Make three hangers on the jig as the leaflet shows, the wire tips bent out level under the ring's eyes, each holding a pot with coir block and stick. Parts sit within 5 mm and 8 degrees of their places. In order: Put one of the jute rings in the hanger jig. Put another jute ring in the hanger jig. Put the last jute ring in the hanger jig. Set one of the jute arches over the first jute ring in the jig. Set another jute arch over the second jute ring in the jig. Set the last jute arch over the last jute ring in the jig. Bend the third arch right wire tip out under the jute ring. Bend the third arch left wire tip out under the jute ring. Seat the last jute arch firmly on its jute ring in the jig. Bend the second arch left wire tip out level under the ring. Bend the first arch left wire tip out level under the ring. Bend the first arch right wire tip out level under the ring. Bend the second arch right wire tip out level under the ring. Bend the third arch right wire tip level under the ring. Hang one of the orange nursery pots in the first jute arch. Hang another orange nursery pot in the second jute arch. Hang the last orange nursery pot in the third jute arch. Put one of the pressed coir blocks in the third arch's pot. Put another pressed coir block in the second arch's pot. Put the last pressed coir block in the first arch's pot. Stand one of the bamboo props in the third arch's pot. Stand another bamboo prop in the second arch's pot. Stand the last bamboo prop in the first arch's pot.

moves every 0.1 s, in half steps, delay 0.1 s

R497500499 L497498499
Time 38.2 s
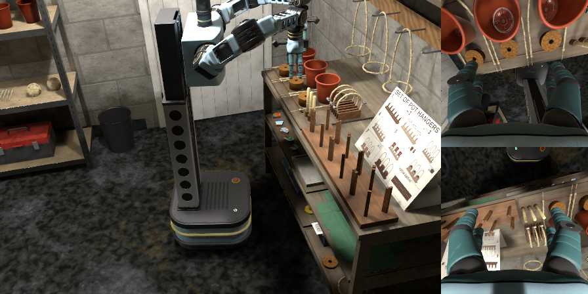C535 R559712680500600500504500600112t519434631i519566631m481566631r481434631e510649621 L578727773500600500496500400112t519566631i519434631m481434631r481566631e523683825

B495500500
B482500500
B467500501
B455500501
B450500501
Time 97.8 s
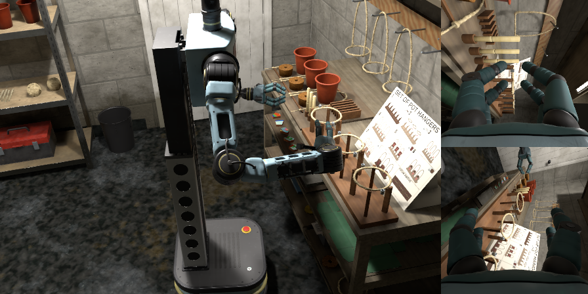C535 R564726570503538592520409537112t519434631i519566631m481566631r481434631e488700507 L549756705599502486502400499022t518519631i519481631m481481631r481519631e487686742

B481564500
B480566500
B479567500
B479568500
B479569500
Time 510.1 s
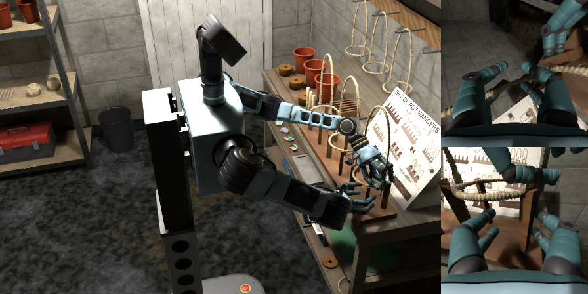C535 R605772547591509540541500409057t519463631i519536631m481537631r481464631e554713471 L616751539542559431469581550020t519518631i519482631m481482631r481518631e524716612

L492498498
L495498499
hold
hold
R501500506500496500500t500498500i500503500m500502500r500497500 L500498500
R504500514500492500500t500495500i500505500m500505500r500495500 L503498501
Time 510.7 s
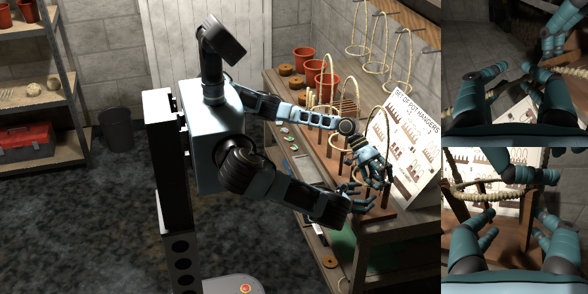C535 R605772547591509541541500409057t519463631i519536631m481537631r481463631e554713471 L615751539542559431469581550020t519518631i519482631m481482631r481518631e524717613

R507500519500486500500t500496500m500504500 L504498500
R505500520500482500500t500495500i500506500m500505500r500494500 L504498500
R504500519500480500500 L503500501
R506502518500484500500t500495500i500505500m500505500r500495500 L503500501
R505500516500486500500e499500498
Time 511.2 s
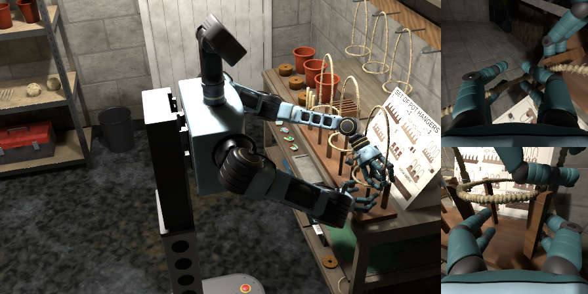C535 R606772552586509551551500414072t519456631i519544631m481543631r481456631e555712472 L616751539542559431469581550020t519518631i519482631m481482631r481518631e525716612

R505500516500488500500t500495500i500505500m500506500r500495500e498504497 L500498500
R505500513m500504500 Le505494501
R504500511500494500500t500496500i500505500m500505500r500495500
R505500509500496500500t500497500i500504500 L498500501
R505500504500496500500t500496500i500504500m500504500r500496500 L498502501
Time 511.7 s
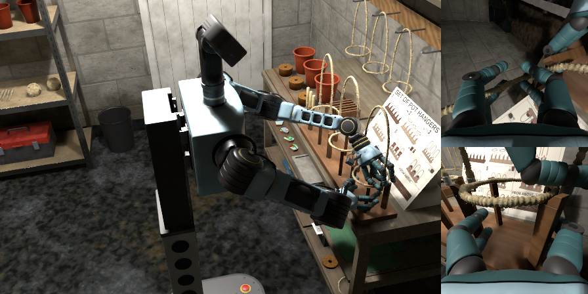C535 R607773554583509555556500417083t519450631i519549631m481549631r481451632e555712472 L616751539542559431469581550020t519518631i519482631m481482631r481518631e525716612

Ri500503500m500503500 L498504501
Rt500496500i500504500m500505500r500496500 L497506499
R499498498500502500500 L497506499
R501498497500504500500t500495500i500505500m500505500r500495500 L497508502
R501498497500506500500t500494499i500505500m500503500 L497510502
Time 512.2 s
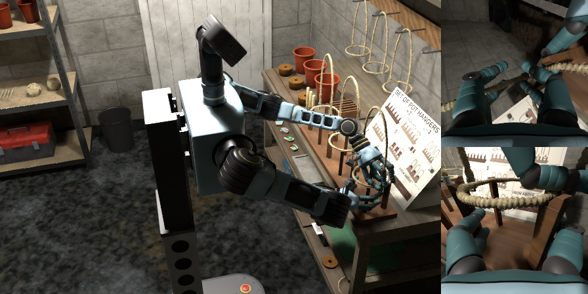C535 R608773554583509556556500417091t519446632i519553631m481555631r481446632e555712472 L616752539542559431469581550019t519517631i519482631m481482631r481517631e525716612

R501498497500508500500t500492499i500508499m500504500r500494499 L497512502
R502498496500508500500t500492499i500510499r500494499 L497512502
R502498496i500511498r500494499 L498512504t500504501
R501498497500504500500t500493498i500513497r500494499 Lr500505501
Ri500515496 Lt500507501
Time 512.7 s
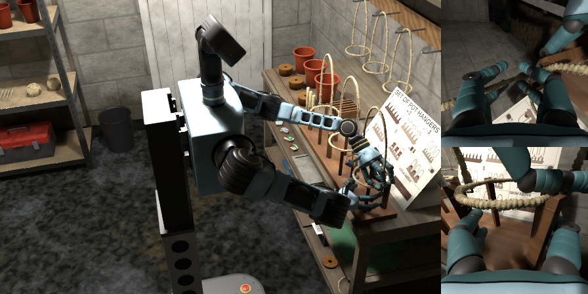C535 R609773554584509553553500415094t518442632i519552633m481559631r481442632e554713472 L616753539542559431469581550015t519514630i519482631m481482631r481514630e525716612

Rt500494498i500516495r500495498 Lt500508502r500507502
R500498500i500518495 Lt500509502r500508502
Ri500519494 Lt500510502
Ri500521493r500495498 Lt500511502r500509502
R500498500500502500500t501494497i500521492 Lt500511502r500509502
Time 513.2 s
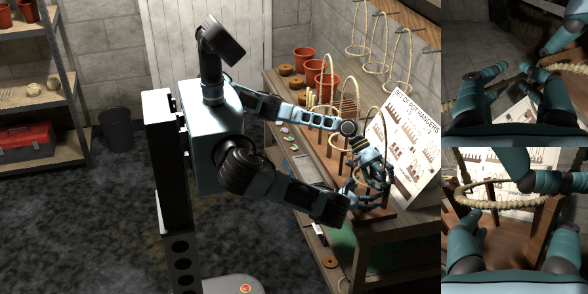C535 R609772554585509552552500415096t518441632i519553633m481560631r481441631e554713472 L616753539542559431469581550016t519514630i519482631m481482631r481515630e525716612

Ri500522492r500494498 Lt499512503r500510503
Ri500521491
Rt500493498i500521491 L496510505t499512503r500510503
hold
Ri500519492 Lt500511502
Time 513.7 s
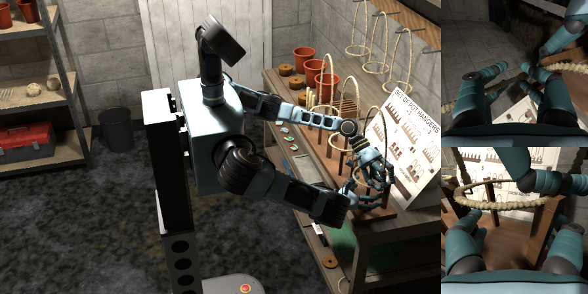C535 R609772554585509552552499415102t519441631i519559631m481560631r481441631e554713472 L616753539542559431469581550019t518517631i519482631m481482631r481517631e525716612

Lr500510502
Lt500511501
hold
Rt501491498i500520492m500502500r500492499 Lt500512502
R500498500
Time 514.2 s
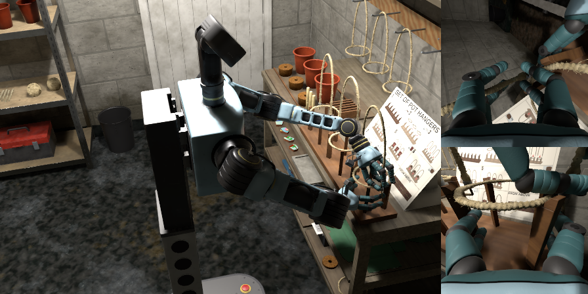C535 R609772553585509552552499414104t518440631i519561630m481560631r481441631e554713473 L616753539542559431469581550019t518518631i519482631m481482631r481518631e525716612

R502496499500504500500t501489498i500521492m500504500r500489498
R502494499t501489497r500489497 L496514505
R502492499502506499500t501488496i500518492m500503500r500488496
R502488499t500489496
R502486499503504501500t500489496m500502500r500489496 L494516506t501511502
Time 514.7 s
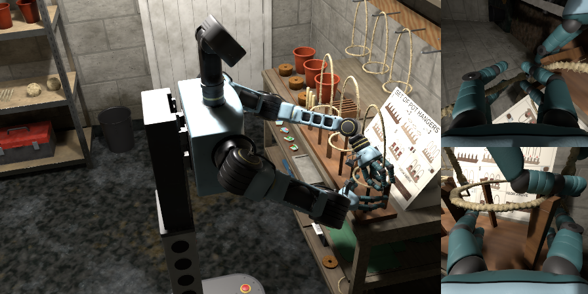C535 R609772553586509549550499413112t519435631i519571629m481564631r481435631e554713472 L616752539542559431469581550020t518518631i519482631m481482631r481518631e525716612

R500484500i500511494
R498484501500502500500i500506497
R497484499t501494497i500503498r500494497
R497484499t501496497i500501499 L495516503
R497486499496498498500t501497498i500499500r500496497
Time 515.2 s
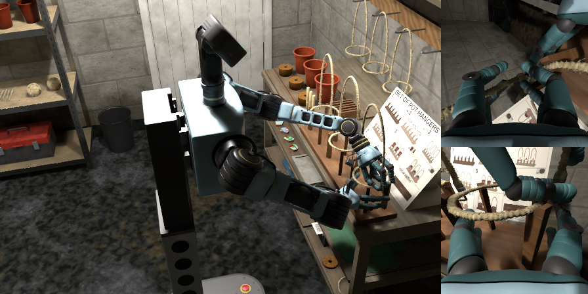C535 R610770552588509547548501412112t519430630i519574628m481566631r481431630e555712471 L616752539542559431469581550019t519518631i519482631m481482631r481518631e525716612

Rt501498498i500499500 L495516503t500512502
R498490501t500499499i500499500r500497498
Ri500499500 Lr500510501
Rt500499500r500497499
Rt500500501i500501500r500498499
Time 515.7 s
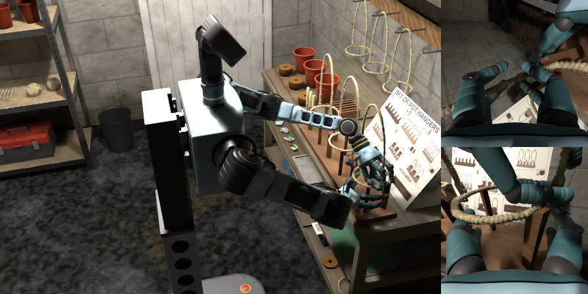C535 R610769552587509548548501412112t519430629i519566631m481566631r481431630e555712471 L616752539542559431469581550019t519518631i519482631m481482631r481517630e525716612

Rt500501500 Lt499512502r500511502
Rt500501500r500499499
Rt500502500
Rt500503501i500504498m500499500r500501500 Lt500512503r500511503
R501494497i500503498r500502501
R502492496496500498500t500503501i500502499m500498500r500503501
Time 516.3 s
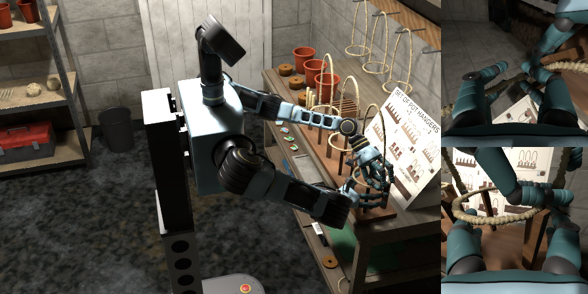C535 R610769552587509548548501413112t519434631i519563632m481565631r481433630e555711471 L616752539542559431469581550020t518518631i519482631m481482631r481518631e525716612

R501490495494502497500i500502499r500503501 L496516500t500512502
R501490495490502494500
R501488495489502493500i500504498
R502488496486502492500i500506497 L496516500
R504488495i500509496
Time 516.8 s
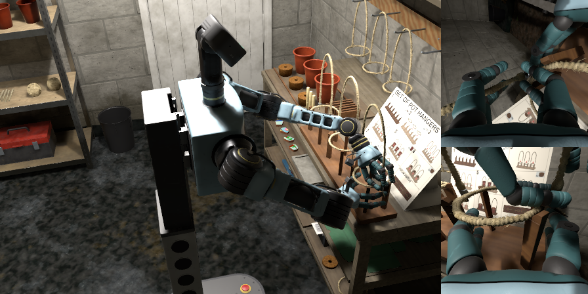C535 R610769551588509547547497412105t519436631i519557633m481564631r481435631e555711470 L616752539542559431469581550020t518518631i519482631m481482631r481517631e525716612

R504488495489500493500i500512495
R502488496489500493500i500513495 Lr500513503
R502488496i500515495
Ri500516494 Lr500515504
Ri500517494 Lt500514502
